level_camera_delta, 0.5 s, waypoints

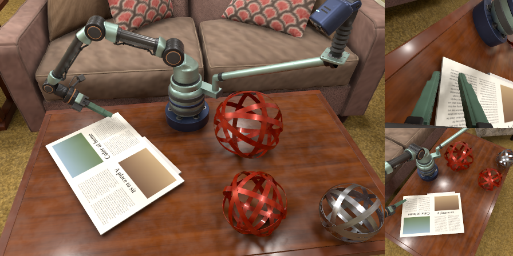R -349 806 936, 77 64 2, 51 -59 -63, 33. Camera 1314, -1 69 73, 100 1 0

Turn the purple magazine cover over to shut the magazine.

R502497496498497493500
